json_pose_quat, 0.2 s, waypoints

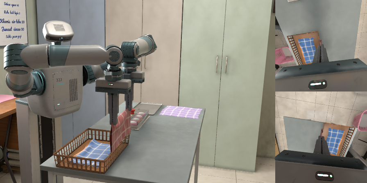R 655 -248 200, -1 2 -100, -94 -33 0, 2. L 585 -53 202, 1 -1 -100, 94 33 0, 2. Base. Camera 1389 -1148 569, -56 80 -21, 82 57 2
{"right": {"position": [0.655, -0.248, 0.200], "rotation": [0.005, -0.817, 0.577, 0.010], "gripper": 0.002}, "left": {"position": [0.585, -0.053, 0.202], "rotation": [0.007, 0.577, 0.817, -0.003], "gripper": 0.002}, "base": [0.000, 0.000, 0.000]}

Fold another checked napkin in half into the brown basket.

{"right": {"position": [0.629, -0.255, 0.198], "rotation": [0.006, -0.817, 0.576, 0.008], "gripper": 0.004}, "left": {"position": [0.559, -0.060, 0.200], "rotation": [0.007, 0.576, 0.817, -0.003], "gripper": 0.003}, "base": [0.000, 0.000, -0.001]}
